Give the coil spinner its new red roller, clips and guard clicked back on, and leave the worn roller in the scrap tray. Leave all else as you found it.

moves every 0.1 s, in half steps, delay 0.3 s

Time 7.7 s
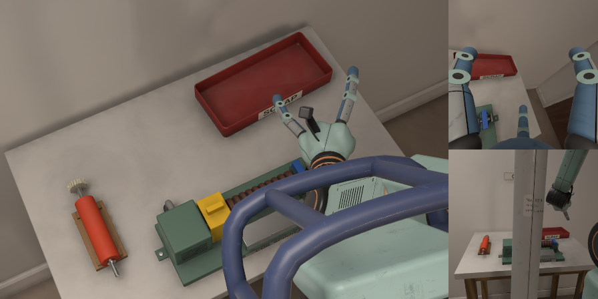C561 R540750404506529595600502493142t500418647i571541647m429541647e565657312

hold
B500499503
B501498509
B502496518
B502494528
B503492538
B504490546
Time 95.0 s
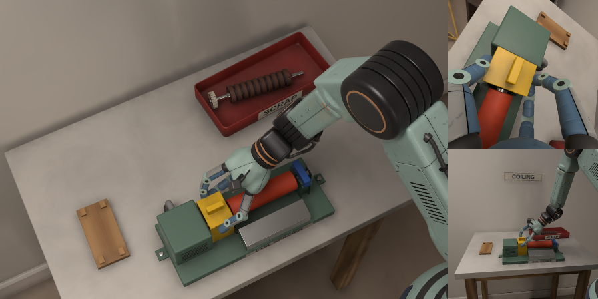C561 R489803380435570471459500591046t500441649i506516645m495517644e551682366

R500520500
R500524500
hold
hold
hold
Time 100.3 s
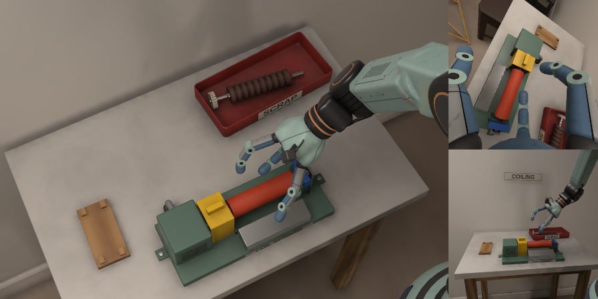C561 R511774380435570471459500591092t500413644i532519647m467519646e572661349

done
